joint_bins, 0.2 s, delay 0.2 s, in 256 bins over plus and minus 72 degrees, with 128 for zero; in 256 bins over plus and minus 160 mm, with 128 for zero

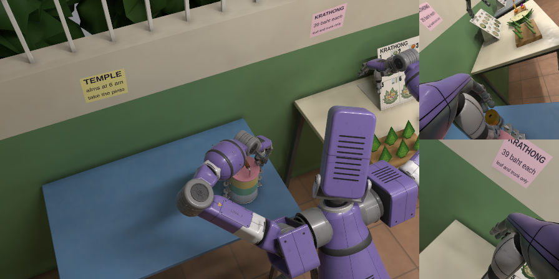R joints 13 114 34 80 108 -67 4, 544 -466 295, 0 0 -100, 100 0 0, 96, tips 15 -12 123, 21 106 124, 4 106 125, -13 107 122. L joints 164 49 -119 122 110 -43 4, 453 67 186, 0 0 -100, -48 88 0, 32, tips 15 -23 124, 24 -70 125, 6 -70 126, -10 -40 66. Torso joints 302. Base. Camera -338 601 1502, 57 -23 -79, -40 -92 -2

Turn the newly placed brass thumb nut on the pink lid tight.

128 128 128 128 128 128 128 255 128 128 128 128 128 128 128 128 128 128 128 128 120 123 141 134 108 102 178 85 128 128 128 128 128 128 128 128 128 128 128 128 128 128 128 128
